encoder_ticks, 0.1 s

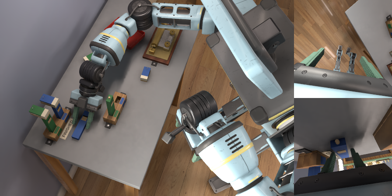R joints 115 38 -90 78 -84 40 -16, 702 -150 19, 45 54 -71, -77 64 0, 46. L joints 151 35 -87 111 119 -99 79, 413 128 238, 0 0 -100, 0 -100 0, 110. Torso joints 329. Base. Camera 670 418 1127, -19 -46 -87, -94 35 2
3351,2482,1019,2931,1097,2502,1867,46,3765,2447,1061,3312,3405,918,2949,110,329,0,0,2048

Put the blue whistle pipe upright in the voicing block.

3352,2480,1019,2928,1098,2506,1867,6,3765,2447,1061,3312,3405,918,2949,110,329,0,0,2048
